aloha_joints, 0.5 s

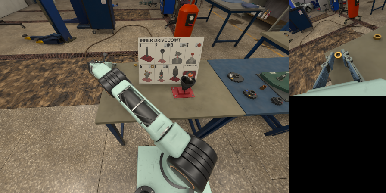R joints -47 74 -13 42 -57 42 -86, 773 415 36, 84 -16 -52, -18 -98 0, 28. Torso joints 260. Base. Head 0 53. Camera -5 135 589, 61 0 -79, 0 -100 0
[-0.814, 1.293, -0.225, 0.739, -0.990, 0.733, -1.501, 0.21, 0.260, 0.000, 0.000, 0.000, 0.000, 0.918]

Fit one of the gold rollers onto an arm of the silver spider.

[-0.721, 0.862, -0.101, 1.156, -0.868, 0.656, -1.599, 0.00, 0.260, 0.000, 0.000, 0.000, 0.000, 0.918]
